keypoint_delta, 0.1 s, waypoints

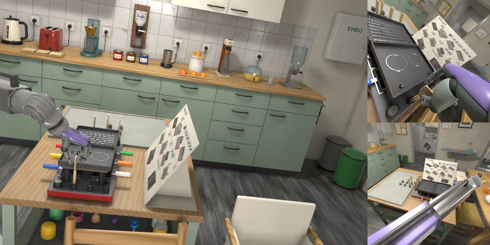R -268 576 1045, 3 100 0, 85 -3 52, 20, tips 15 31 122, 23 68 123, 6 64 123, -8 30 71, -18 31 63. Base. Camera 1580, 6 34 94, 99 -17 0

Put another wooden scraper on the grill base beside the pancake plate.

R500500500496501498504501502t500500500i501499500m500502500r500500501l500500503 B500500500
